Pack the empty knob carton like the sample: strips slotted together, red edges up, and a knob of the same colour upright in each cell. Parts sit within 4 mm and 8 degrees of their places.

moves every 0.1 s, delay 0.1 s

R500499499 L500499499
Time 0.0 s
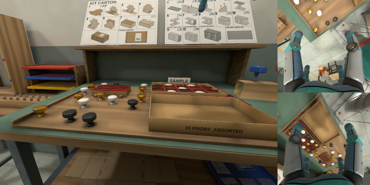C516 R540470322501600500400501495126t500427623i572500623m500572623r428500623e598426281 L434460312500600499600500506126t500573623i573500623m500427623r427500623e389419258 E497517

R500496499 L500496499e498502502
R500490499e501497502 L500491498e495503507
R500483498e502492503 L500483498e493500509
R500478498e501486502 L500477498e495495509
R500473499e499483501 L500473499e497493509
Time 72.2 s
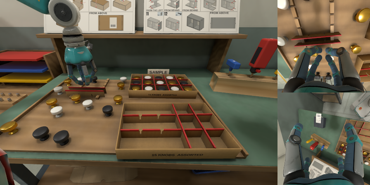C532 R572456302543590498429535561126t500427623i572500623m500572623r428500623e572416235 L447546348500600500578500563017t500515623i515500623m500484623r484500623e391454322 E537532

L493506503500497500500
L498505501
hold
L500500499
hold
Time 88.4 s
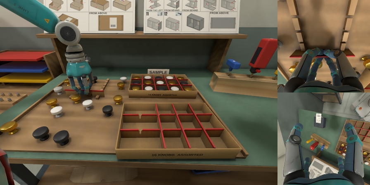C532 R572456302543590498429535561126t500427623i572500623m500572623r428500623e572416235 L443559350500600495573503568003t500508622i508500622m500492622r492500623e394460325 E537532

L500490500
L500480500
L500475500500501500500
L500476499500503500500
L504480496500505500500
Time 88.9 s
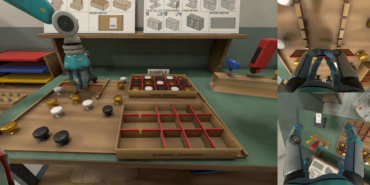C532 R572456302543590498429535561126t500427623i572500623m500572623r428500623e572416235 L444551350500600495574503567003t500508622i508500622m500492622r492500623e392457324 E537532

L509485492500507500500
L515490487500511500500
L520493483500515499500
L523496480500517499500
L523498480500517499500
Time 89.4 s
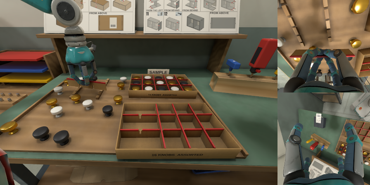C532 R572456302543590498429535561126t500427623i572500623m500572623r428500623e572416235 L451545343500600495586503551003t500508622i508500622m500492622r492500623e393455324 E537532

L523498480500518499500
L523497479500518499500
L523497479500517499500e516503510
L523498480500517499500e519503511
L523498480500517499500
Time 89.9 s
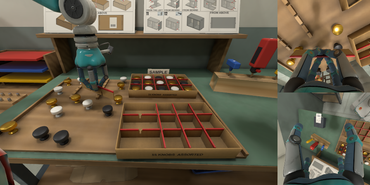C532 R569456305543590499428535560126t500427623i572500623m500572623r428500623e569416238 L460544334500600495598501521003t500508622i508500622m500492622r492500623e396456329 E537532

L523497479500517499500
L522497479501517499500
L523498480501518499500
L523498480500518499500
L523497479500517499500
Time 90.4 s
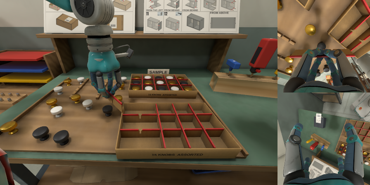C532 R569456305543590499428535560126t500427623i572500623m500572623r428500623e569416238 L473544323500600496599500488003t500508622i508500622m500492622r492500623e407460334 E537532

L523497479501517499500
L523498479501517499500
L523498479501517499500i489501494r512501493e531504507
L523499480501517499500e531503506
L521501481500514499500
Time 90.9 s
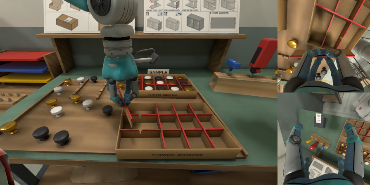C532 R572456302543590498429535561126t500427623i572500623m500572623r428500623e572416235 L490544311500600497589499455003t500508622i508500622m500492622r492500623e426464339 E537532

L517503484500510499500
L510505490500505499500
L503508496500502500500
L500507499500501500500
L500503499
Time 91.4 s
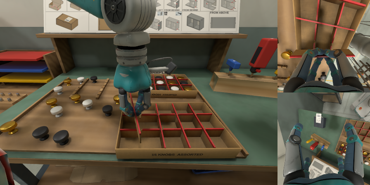C532 R569455305543590499428535560126t500427623i572500623m500572623r428500623e569416238 L492546307501600497583498445003t500508622i508500622m500492622r492500623e433467340 E537532

hold
hold
hold
L507501500
L513503500500499500500
L510503500
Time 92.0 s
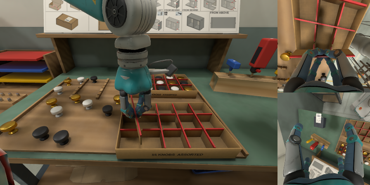C532 R569455305543590499428535560126t500427623i572500623m500572623r428500623e569416238 L494547307501600497583498444003t500508622i508500622m500492622r492500623e434468340 E537532

L503503499
L500504499500501500500
L500505499500503500500
L500505499501507500500
L499506500501510500500
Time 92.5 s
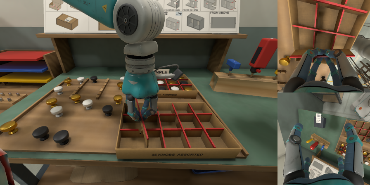C532 R569455305543590499428535560126t500427623i572500623m500572623r428500623e569416238 L496550307501600497583498444003t500508622i508500622m500492622r492500623e437470340 E537532

L499506500500511500500
L499506499500509500500
L499506499500506500500
L500506499
L500506499
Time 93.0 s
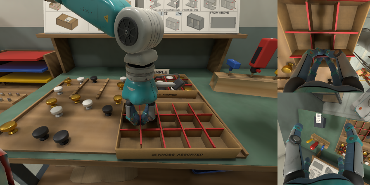C532 R569455305543590499428535560126t500427623i572500623m500572623r428500623e569416238 L496554307500600497572498431003t500508622i508500622m500492622r492500623e438472340 E537532

L500506499i489501494r512501493
L499505500i489501494r512501493
L499503500i489501494r512501493
Li489501494r512501493
L500499499i489501494r512501493
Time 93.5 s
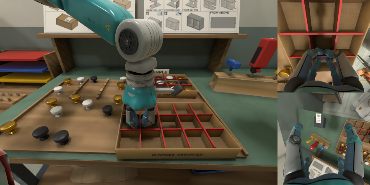C532 R569455305543590499428535560126t500427623i572500623m500572623r428500623e569415238 L496558307500600497572498430003t500508622i508500622m500492622r492500623e438475340 E537532

Li489501494r512501493
Li489501494r512501493
Li489501494r512501493
Li489501494r512501493
Lt500494497i492501496m500508496r509501495
Lt500498499i497500499m500503499r503500499
Lt500501500i501500500m500499500r499500500
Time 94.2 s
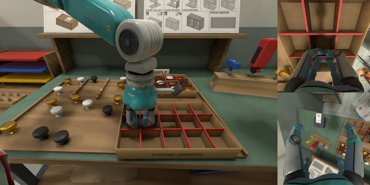C532 R569455305543590499428535560126t500427623i572500623m500572623r428500623e569416238 L496558307500600497572498430003t500508623i509500623m500491622r492500623e439475340 E537532

Lt500502500i502500500m500498500r498500500
Lt500503500i503500500m500497500r497500500
Lm500497500
Lt500502500i503500500r498500500
hold
